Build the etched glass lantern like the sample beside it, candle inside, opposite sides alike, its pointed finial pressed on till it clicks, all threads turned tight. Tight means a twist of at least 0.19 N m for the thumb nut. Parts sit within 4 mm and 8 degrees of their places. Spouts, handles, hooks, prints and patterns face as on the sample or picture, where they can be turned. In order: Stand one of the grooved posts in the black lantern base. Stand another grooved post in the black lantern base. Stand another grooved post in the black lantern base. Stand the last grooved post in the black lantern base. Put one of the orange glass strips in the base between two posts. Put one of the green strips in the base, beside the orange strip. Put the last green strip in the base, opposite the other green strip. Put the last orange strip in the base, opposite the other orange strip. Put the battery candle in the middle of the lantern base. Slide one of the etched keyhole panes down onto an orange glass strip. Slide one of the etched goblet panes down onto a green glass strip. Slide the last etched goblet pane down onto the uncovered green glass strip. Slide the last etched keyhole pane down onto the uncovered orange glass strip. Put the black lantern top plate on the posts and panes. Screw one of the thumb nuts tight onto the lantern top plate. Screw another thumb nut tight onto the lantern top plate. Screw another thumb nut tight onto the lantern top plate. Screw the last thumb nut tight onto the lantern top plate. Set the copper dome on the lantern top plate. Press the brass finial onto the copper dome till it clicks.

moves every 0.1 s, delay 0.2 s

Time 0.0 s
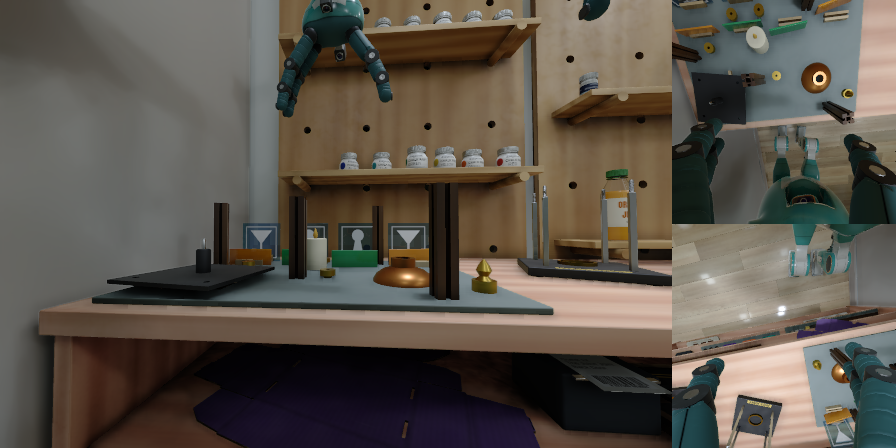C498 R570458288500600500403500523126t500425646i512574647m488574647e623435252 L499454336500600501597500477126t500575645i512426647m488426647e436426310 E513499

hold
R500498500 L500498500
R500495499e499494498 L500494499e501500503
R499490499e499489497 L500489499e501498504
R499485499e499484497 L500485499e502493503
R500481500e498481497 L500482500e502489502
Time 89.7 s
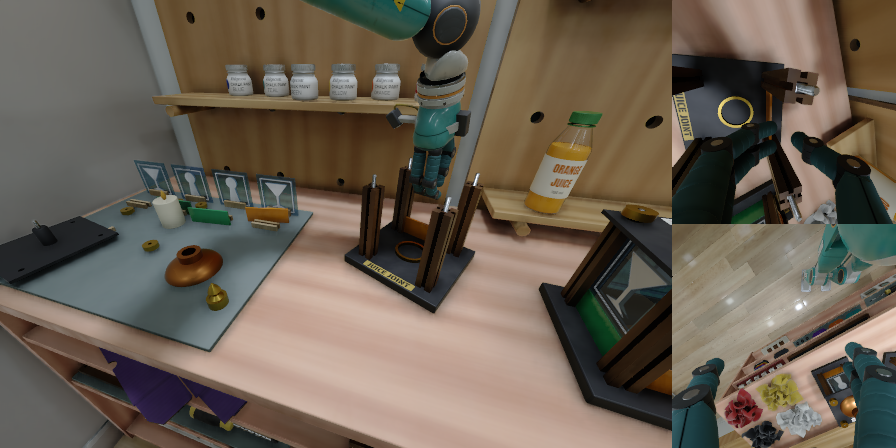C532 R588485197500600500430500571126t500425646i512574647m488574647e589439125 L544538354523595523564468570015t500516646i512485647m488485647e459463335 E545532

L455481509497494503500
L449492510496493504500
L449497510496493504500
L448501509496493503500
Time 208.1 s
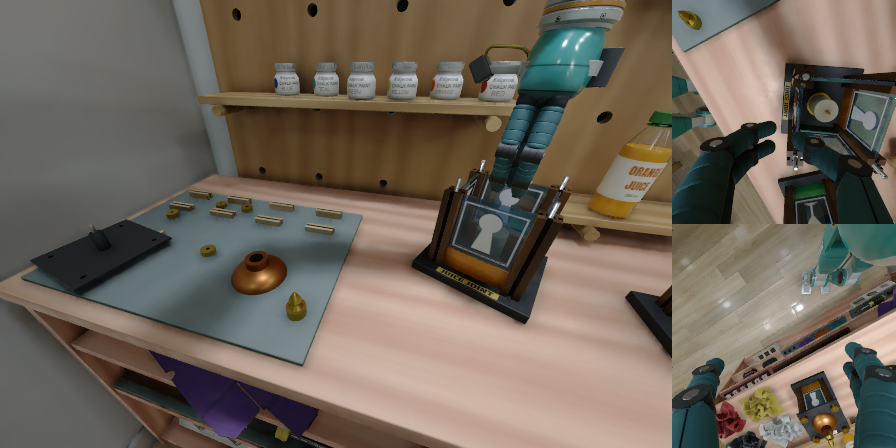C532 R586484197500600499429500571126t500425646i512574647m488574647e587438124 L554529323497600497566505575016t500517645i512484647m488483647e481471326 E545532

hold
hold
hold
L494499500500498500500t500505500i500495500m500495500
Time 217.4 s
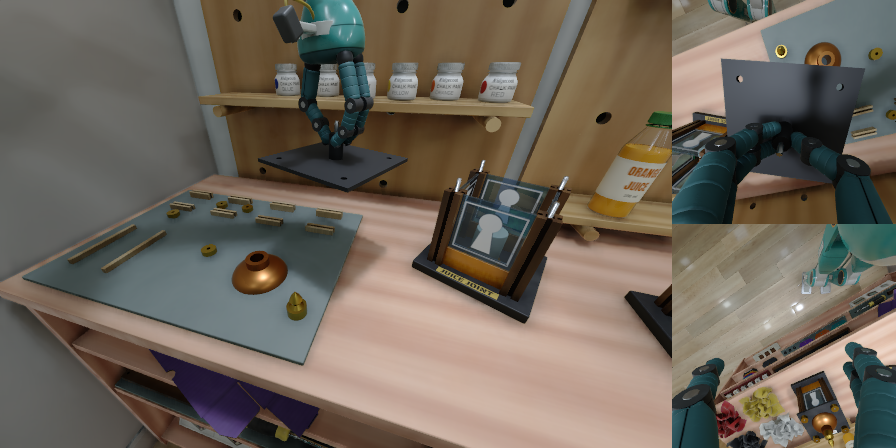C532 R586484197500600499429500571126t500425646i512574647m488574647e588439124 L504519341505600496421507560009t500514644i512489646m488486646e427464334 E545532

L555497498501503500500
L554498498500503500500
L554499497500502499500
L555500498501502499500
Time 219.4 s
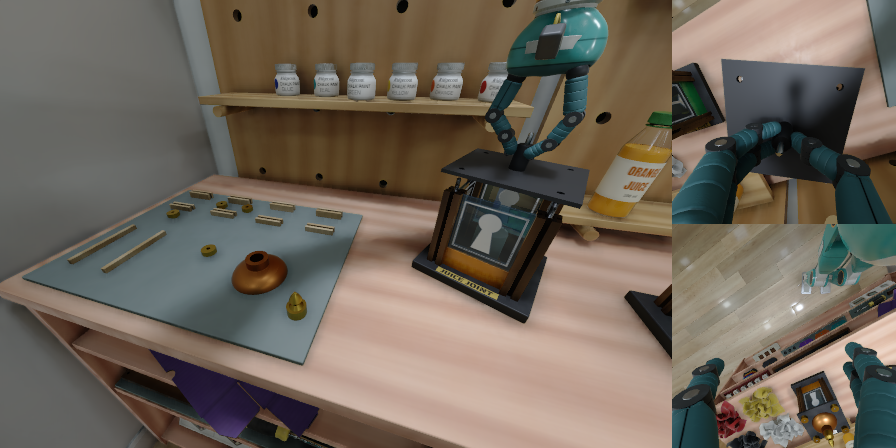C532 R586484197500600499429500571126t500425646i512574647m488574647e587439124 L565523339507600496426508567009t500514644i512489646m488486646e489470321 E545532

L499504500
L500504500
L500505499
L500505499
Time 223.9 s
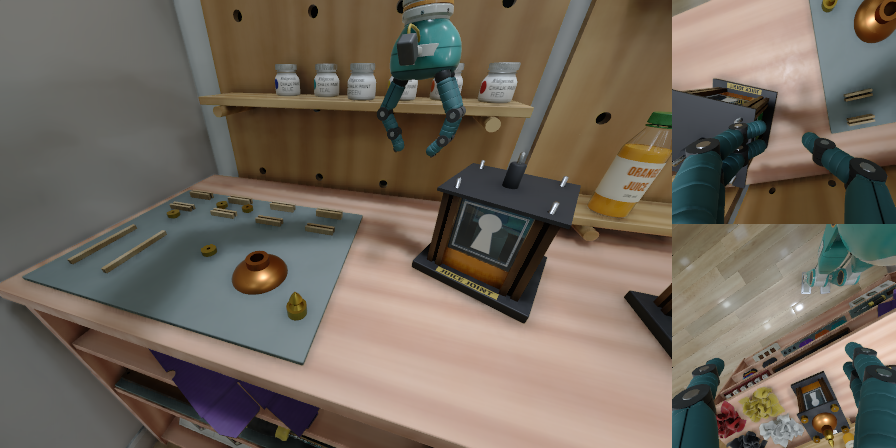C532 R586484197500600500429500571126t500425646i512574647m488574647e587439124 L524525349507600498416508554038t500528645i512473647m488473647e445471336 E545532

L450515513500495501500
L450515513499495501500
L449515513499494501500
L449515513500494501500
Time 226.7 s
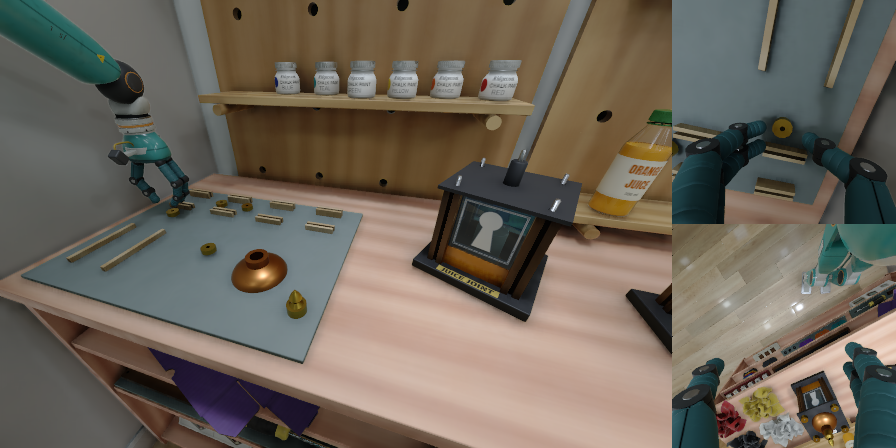C532 R588479195500600500430500571126t500425646i512574647m488574647e589434123 L401559379500600500401500510038t500528645i512473647m488473647e395459317 E545532

L501510501
L501514501
L500515501
L500515500
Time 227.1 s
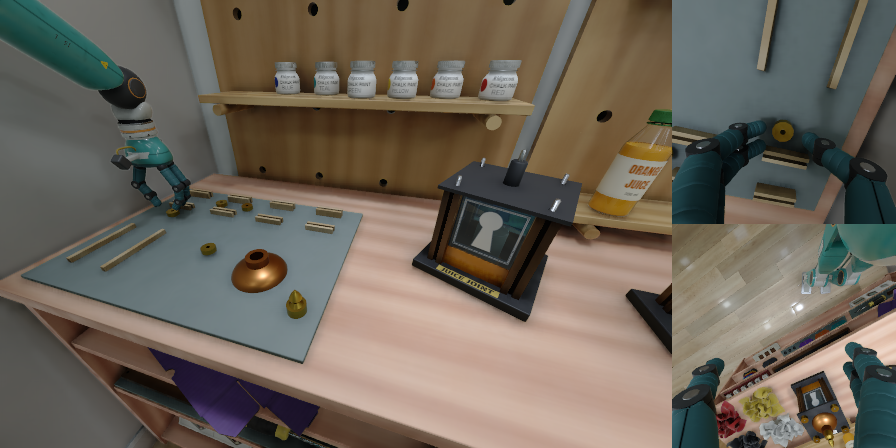C532 R588479196500600500430500571126t500425646i512574647m488574647e589434123 L401563379500600500401500510038t500528645i512473647m488473647e396462318 E545532

L500512500
hold
hold
L499501500
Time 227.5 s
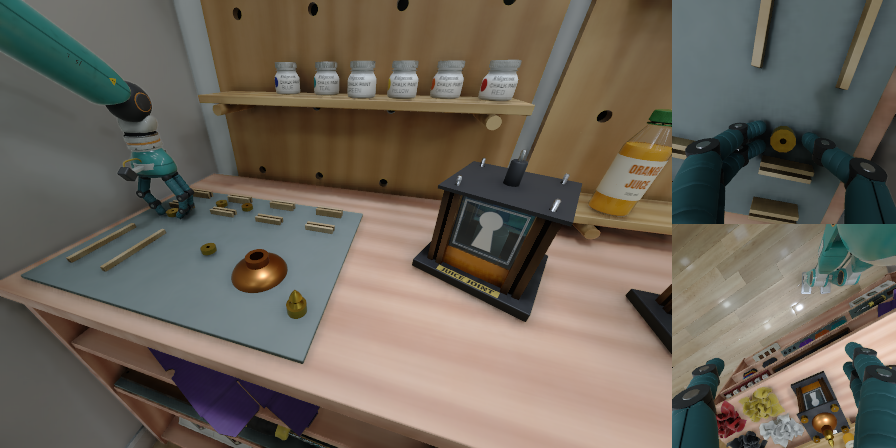C532 R588479195500600500430500571126t500425646i512574647m488574647e589434123 L401568379500600500401500510038t500528645i512473646m488473646e396465319 E545532

Lt500496500i500505500m500505500
hold
hold
Lt500496500i500505500m500505500
Li500505500m500505500
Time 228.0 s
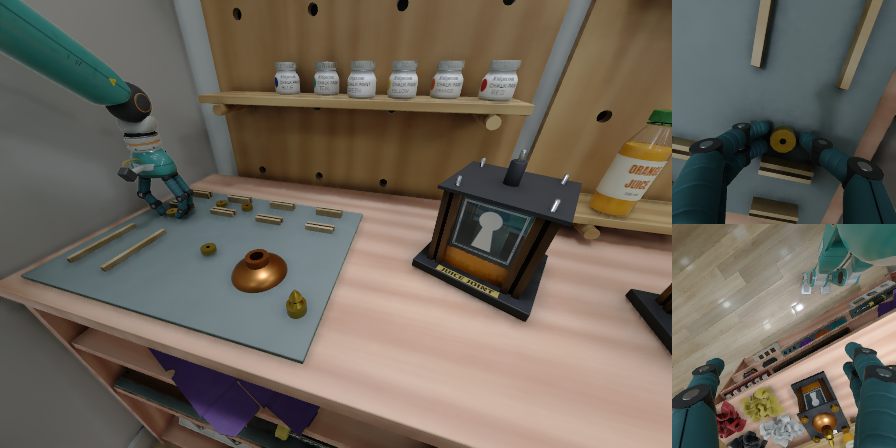C532 R588479196500600500430500571126t500425646i512574647m488574647e589434123 L401568379500600500401500510031t500525645i512477646m488476646e396465319 E545532

Lt500496500i500505500
Lt500496500i500505500m500505500
Li500505500m500505500
Lt500499500i500505500
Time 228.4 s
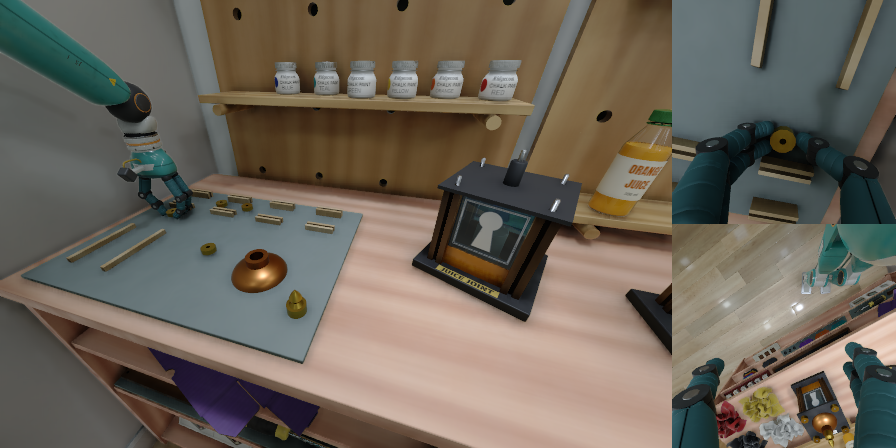C532 R588479196500600500430500571126t500425646i512574647m488574647e589434123 L401568379500600500401500510022t500520645i512482646m488480646e396465319 E545532

Li500501500m500501500
Lt500494498i500504498m500504498
Lt500487496i500508497m500509497
Lt500484494i500511496m500512496
hold
Lt500485494i500512496m500513496
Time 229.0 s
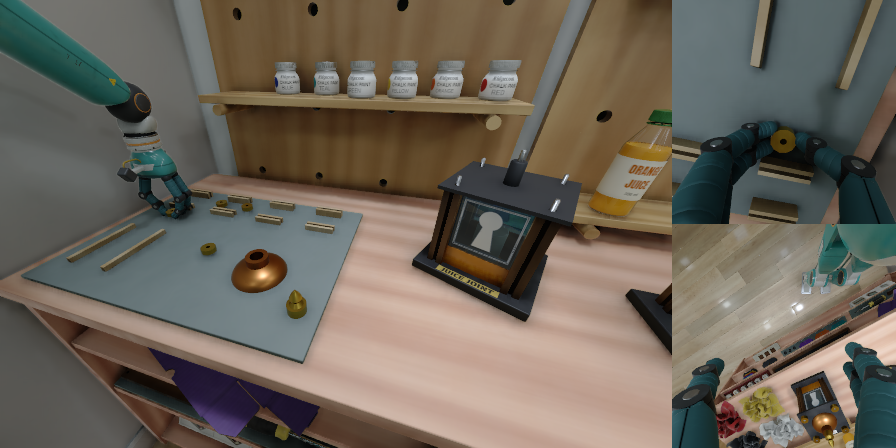C532 R588479196500600500430500571126t500425646i512574647m488574647e589434123 L401568379500600500401500510018t500518645i512485646m488482646e396465319 E545532

hold
hold
L501495500
L504489499
L517484496500501500500
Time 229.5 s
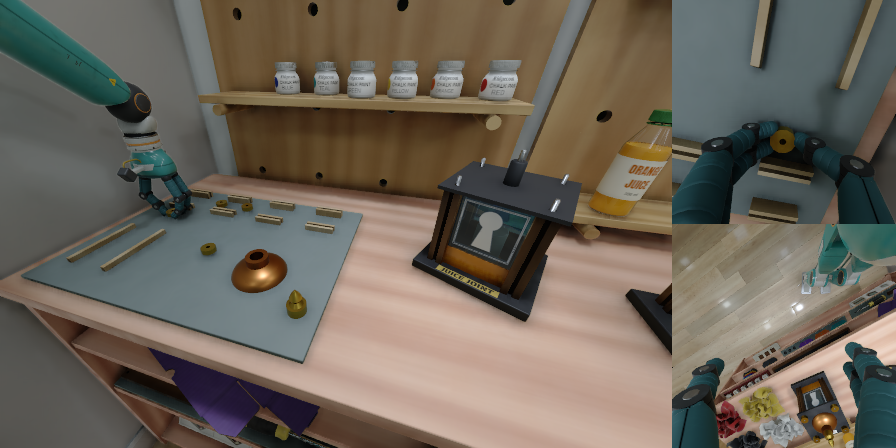C532 R588479196500600500430500571126t500425646i512574647m488574647e589434123 L401568379500600500401500510017t500518645i512486646m488482646e396465319 E545532

L532483491
L542483488
L546484486499501500500
L548485485
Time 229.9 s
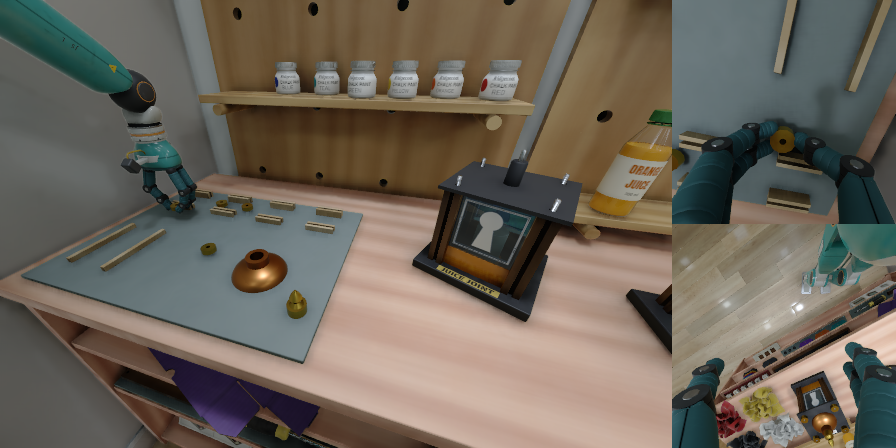C532 R588479195500600500430500571126t500425646i512574647m488574647e589434123 L411561376500600500401500511017t500518645i512486646m488482646e396458318 E545532

L548485486500501500500
L549485486
L549484486500501499500
L549485485
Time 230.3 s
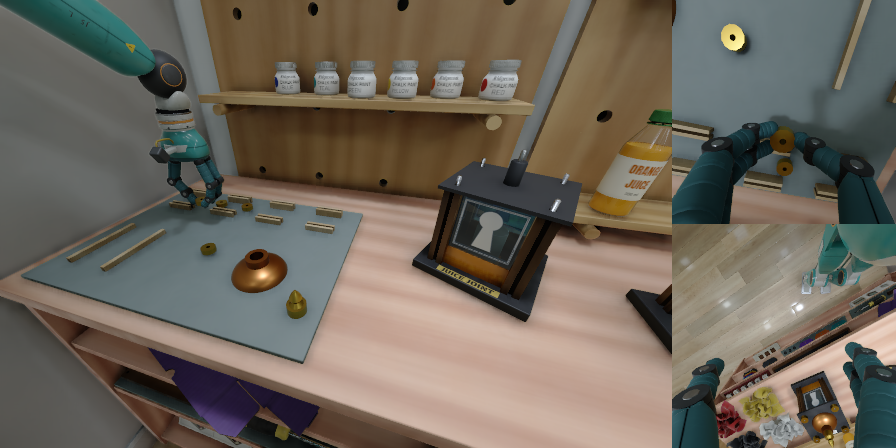C532 R588479196500600499430500571126t500425646i512574647m488574647e589434123 L431554370499600500401499513017t500518645i512486646m488483646e398454319 E545532

L548485486499501500500
L548485486499502500500e514504509
L549484486
L549483486
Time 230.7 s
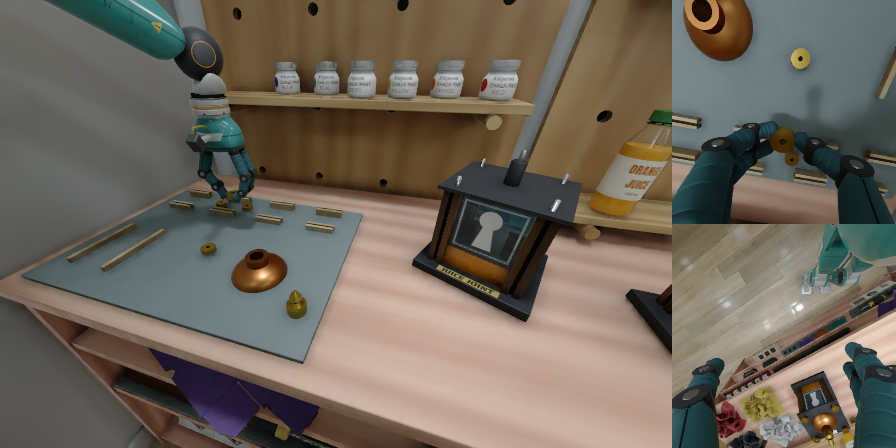C532 R588479195500600499430500571126t500425646i512574647m488574647e589434123 L452548364500600500401500514017t500518645i512486646m488483646e402456322 E545532

L547488484499501500500
L548485486
L549484486500501500500
L549484486500501500500
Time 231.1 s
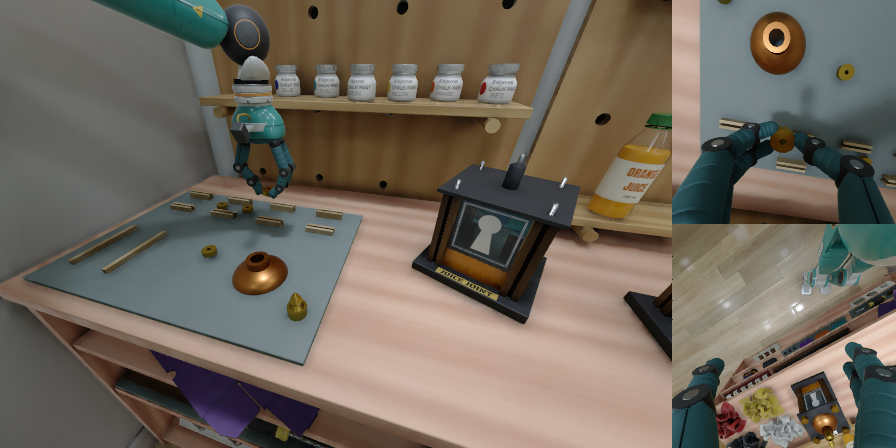C532 R586484197500600499429500571126t500425646i512574647m488574647e588439124 L471547360500600500401500515017t500518645i512486646m488483646e409465328 E545532

L548485486500502500500
L548485486
L548485486
L548484486500501500500
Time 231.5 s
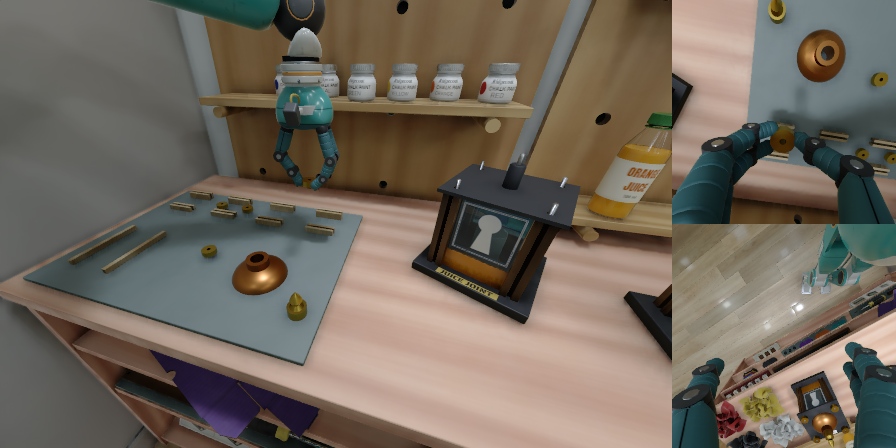C532 R586484197500600499429500571126t500425646i512574647m488574647e587439124 L492540353500600500402500517017t500518645i512486646m488483646e423470333 E545532

L548484486
L548485485500501499500
L548485485500501499500
L548485486501501500500
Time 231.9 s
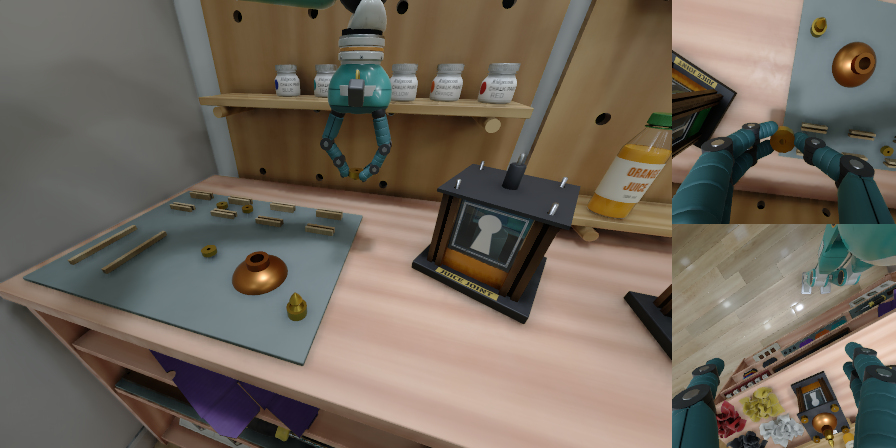C532 R586484197500600499429500571126t500425646i512574647m488574647e587439124 L512533347500600500402500518017t500518645i512486646m488483646e441472335 E545532

L548485486501501500500
L545486487
L540488488500501500500
L530495491
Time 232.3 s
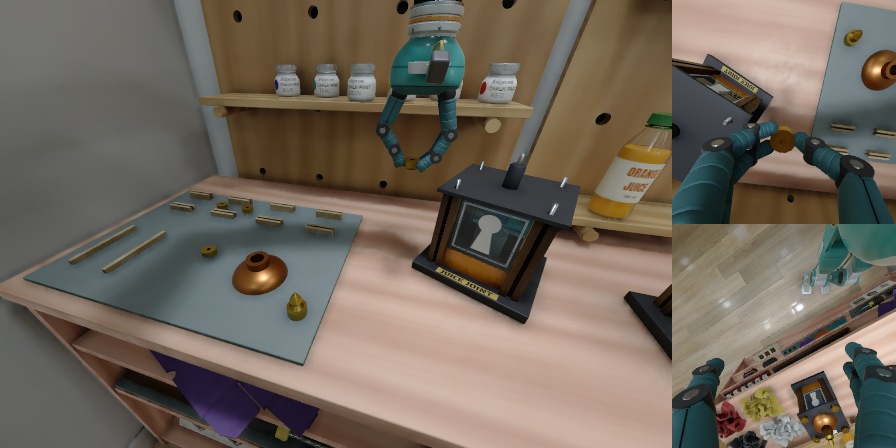C532 R586484197500600499429500571126t500425646i512574647m488574647e588439124 L533527341500600500402500520017t500518645i512486646m488483646e461472333 E545532

L520503494500501499500
L510509497
L504510499
L500507500
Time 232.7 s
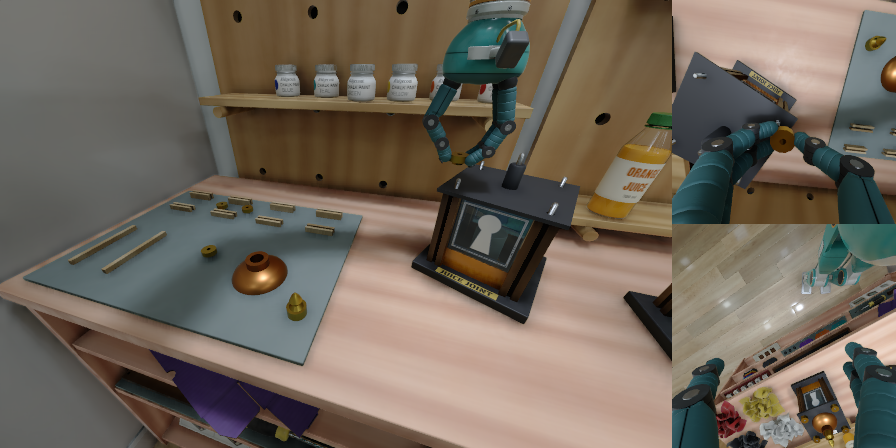C532 R586484197500600499429500571126t500425646i512574647m488574647e587439124 L545526338501600500402501521017t500518645i512486646m488483646e470472331 E545532

hold
hold
hold
hold
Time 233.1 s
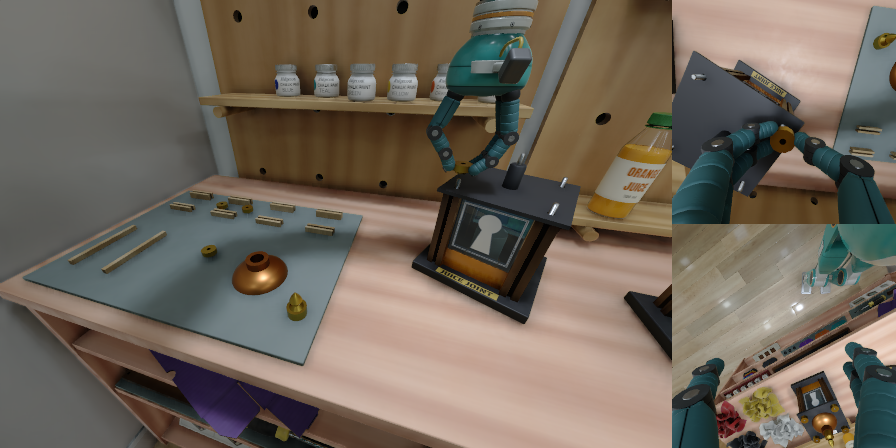C532 R586484197500600500429500571126t500425646i512574647m488574647e587439124 L545528338501600500402501521017t500518645i512486646m488483646e470473331 E545532

L500502500
L500505500501500500500
L500506500
L500506499
L500507499
